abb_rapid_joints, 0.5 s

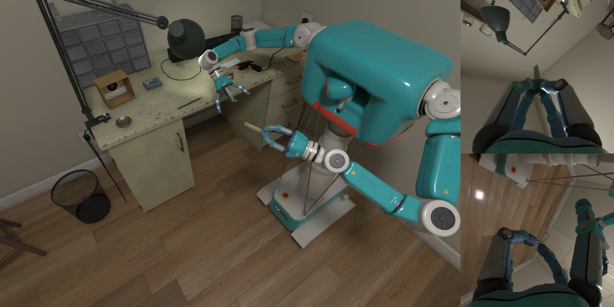R joints 14 69 -11 101 118 -87 -54, 361 -349 835, -14 73 -67, 37 66 65, 6, tips 0 -10 111, 77 0 122, 0 9 111, -75 0 122. L joints 47 42 -47 117 10 -14 48, 496 6 1012, 51 -85 12, 10 -8 -99, 4, tips 0 8 123, 5 0 122, 0 -9 123, -5 0 123. Torso joints 359. Camera 881 372 1540, -37 -52 -77, -82 57 1
T_ROB_R: MoveAbsJ [14.3,69.4,-10.9,100.6,118.1,-86.9,-53.6], vmax, fine, tool0;
T_ROB_R: g_MoveTo 5.7;
T_ROB_R: Set_thumb [0.0,-9.6,111.0];
T_ROB_R: Set_index [76.8,0.0,121.6];
T_ROB_R: Set_middle [0.0,9.5,110.8];
T_ROB_R: Set_ring [-74.9,0.0,121.7];
T_ROB_L: MoveAbsJ [46.7,41.9,-46.8,117.2,10.1,-13.9,48.0], vmax, fine, tool0;
T_ROB_L: g_MoveTo 3.5;
T_ROB_L: Set_thumb [0.0,8.3,122.5];
T_ROB_L: Set_index [5.4,0.0,122.2];
T_ROB_L: Set_middle [0.0,-8.6,122.9];
T_ROB_L: Set_ring [-5.2,0.0,123.0];
Set_torso [359.1];

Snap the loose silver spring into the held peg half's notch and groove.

T_ROB_R: MoveAbsJ [23.6,53.1,-18.9,99.2,124.5,-78.7,-41.3], vmax, fine, tool0;
T_ROB_R: g_MoveTo 0.0;
T_ROB_R: Set_thumb [0.0,-4.8,107.7];
T_ROB_R: Set_index [75.8,0.0,121.6];
T_ROB_R: Set_middle [0.0,2.9,106.4];
T_ROB_R: Set_ring [-75.0,0.0,121.6];
T_ROB_L: MoveAbsJ [46.7,41.9,-46.8,117.2,10.1,-14.0,48.0], vmax, fine, tool0;
T_ROB_L: g_MoveTo 0.0;
T_ROB_L: Set_thumb [-1.0,-14.9,106.3];
T_ROB_L: Set_index [-24.6,-5.0,95.3];
T_ROB_L: Set_middle [-3.0,28.4,88.9];
T_ROB_L: Set_ring [29.8,-4.0,89.0];
